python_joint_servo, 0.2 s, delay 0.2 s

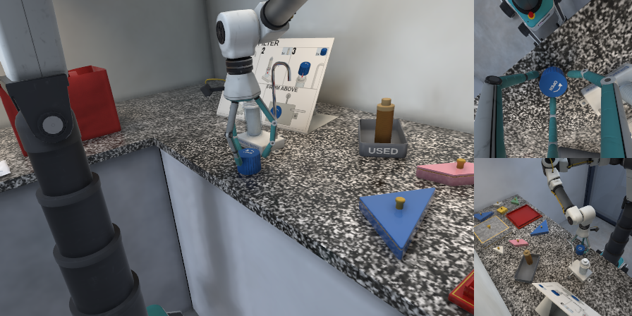R joints 86 41 -115 111 -104 66 -126, 391 -118 42, 0 0 -100, 94 34 0, 69, tips 0 -41 199, 36 21 199, -35 20 199. Torso joints 483. Base. Camera -76 -712 377, 54 74 -41, 78 -62 -10
arm.servo_j([1.500, 0.712, -1.999, 1.933, -1.816, 1.153, -2.206])
arm.gripper.move(0.069)
arm.move_thumb(0.000, -0.041, 0.199)
arm.move_index(0.036, 0.021, 0.199)
arm.move_middle(-0.035, 0.020, 0.199)
torso.move(0.483)
base.move(0.000, 0.000, 0.000)

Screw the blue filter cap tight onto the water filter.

arm.gripper.move(0.058)
arm.move_thumb(0.000, -0.035, 0.199)
arm.move_index(0.030, 0.017, 0.199)
arm.move_middle(-0.030, 0.017, 0.199)
